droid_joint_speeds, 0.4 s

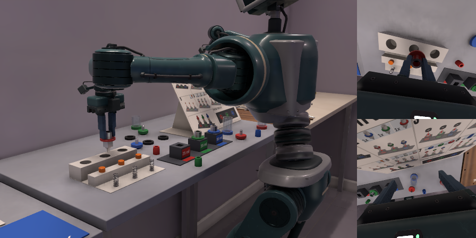R joints 97 65 -79 108 -82 105 -136, 419 -317 217, 0 0 -100, -1 -100 0, 110. L joints 100 68 -101 111 -87 86 -138, 419 321 115, 0 0 -100, -1 -100 0, 26. Torso joints 406. Base. Camera -394 1054 406, 58 -78 -22, -80 -59 0

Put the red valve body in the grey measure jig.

[-0.02, 0.00, -0.01, 0.01, -0.01, -0.02, 0.00, 0.00, 0.05, -0.28, 0.04, 0.51, 0.07, -0.01, 0.79, 0.99, 0.009, 0.000, 0.000, 0.000]
